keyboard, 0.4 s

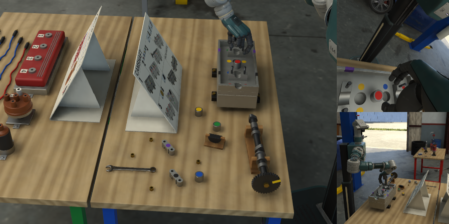R 272 1116 1723, 0 100 0, 83 0 -56, 46, tips 15 17 124, 23 77 125, 6 77 126, -10 41 66, -21 39 60. Base. Camera 1308, 0 64 77, 100 0 0

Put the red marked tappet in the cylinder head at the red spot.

> a1 f40 x1
